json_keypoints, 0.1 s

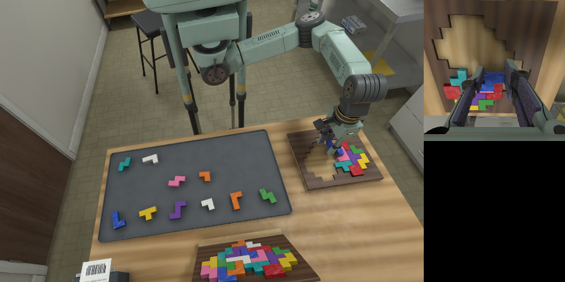R 600 320 55, 0 0 -100, -100 1 0, 34. Base. Camera 942 -56 704, -56 0 -83, 14 98 -10
{"arm": {"points": [599.4, 320.3, 174.9, 626.7, 320.1, 54.9, 572.5, 320.7, 54.9]}, "base": [0.0, 0.0, 0.000]}

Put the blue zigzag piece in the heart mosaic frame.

{"arm": {"points": [598.7, 321.9, 169.4, 622.1, 321.8, 49.4, 575.7, 322.3, 49.3]}, "base": [-0.1, 0.1, 0.000]}
